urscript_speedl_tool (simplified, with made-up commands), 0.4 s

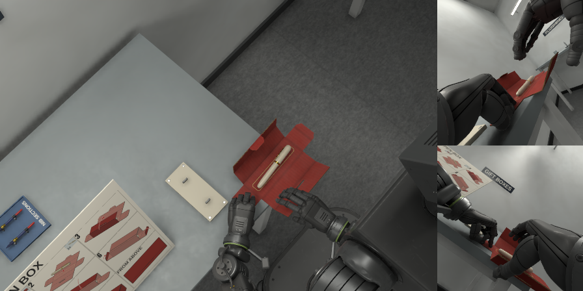R 153 1418 313, -62 70 35, -54 -70 46, 67, tips 13 0 105, 18 79 105, 3 79 106, -11 80 102, -23 79 90. L 66 1460 347, 21 70 69, -7 71 -70, 0, tips 18 -37 68, 14 -43 105, 5 -37 62, -9 -34 56, -19 -33 50. Base. Camera 1467, -1 95 32, 100 1 0

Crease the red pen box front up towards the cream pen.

right: speedl(in_tool([-0.002, -0.004, 0.023, 0.00, 0.00, 0.00]), a=5)
right: rq_move(43)
right: set_thumb([0.000, 0.000, 0.000])
right: set_index([0.000, 0.000, 0.000])
right: set_middle([0.000, 0.000, 0.000])
right: set_ring([0.000, 0.000, 0.000])
right: set_little([0.000, 0.000, 0.000])
left: speedl(in_tool([0.000, 0.000, 0.000, 0.00, 0.00, 0.00]), a=5)
left: rq_move(255)
left: set_thumb([0.003, 0.000, 0.000])
left: set_index([0.000, 0.000, 0.000])
left: set_middle([0.000, 0.000, 0.000])
left: set_ring([0.000, 0.000, 0.000])
left: set_little([0.000, 0.000, 0.000])
set_base([0.000, 0.000, 0.000])
